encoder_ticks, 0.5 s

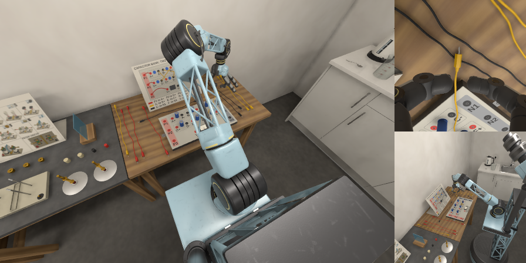R joints -4 58 -51 82 43 66 82, 733 -346 76, -9 -1 -100, -72 -69 7, 19, tips 0 -23 158, 30 125 156, 0 20 160, -30 123 159. Torso joints 509. Base. Camera 5 172 789, 51 -24 -83, -43 -90 0
2008,2704,1463,2983,2534,2797,2982,19,0,-23,158,30,125,156,0,20,160,-30,123,159,509,0,0,2048

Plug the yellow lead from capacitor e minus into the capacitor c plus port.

2009,2715,1453,2976,2554,2807,3067,19,0,-23,158,30,125,156,0,20,160,-30,126,157,509,0,0,2048
